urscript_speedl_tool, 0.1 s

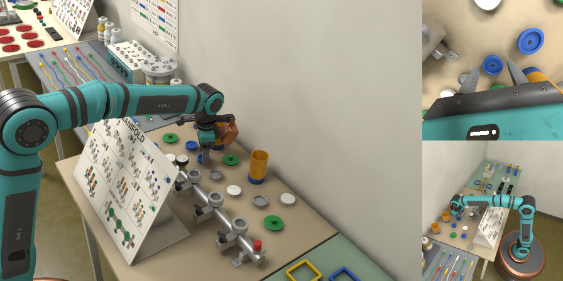R 22 865 1054, 0 100 0, -16 0 99, 62. Base. Camera 901, 3 61 80, 100 -5 0

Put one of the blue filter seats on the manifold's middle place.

speedl(in_tool([0.006, 0.000, 0.020, 0.00, 0.00, 0.00]), a=5)
rq_move(112)
set_base([0.000, 0.000, 0.00])
